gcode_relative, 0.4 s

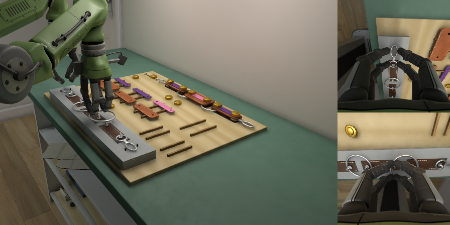R 313 -39 71, 0 0 -100, -1 -100 0, 0, tips 19 -6 146, 18 7 147, -18 6 147, -18 -8 146. L 314 209 84, 0 0 -100, 100 0 0, 15, tips 19 15 146, 18 -16 147, -18 -15 147, -18 15 147. Base. Camera -7 -791 442, 54 72 -43, 81 -59 2

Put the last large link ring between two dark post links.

T1 G91 G1 X-0.4 Y0.0 Z-8.3
T2 G91 G1 X0.0 Y0.0 Z0.0 A0.0 B0.0 C0.0 S14.9
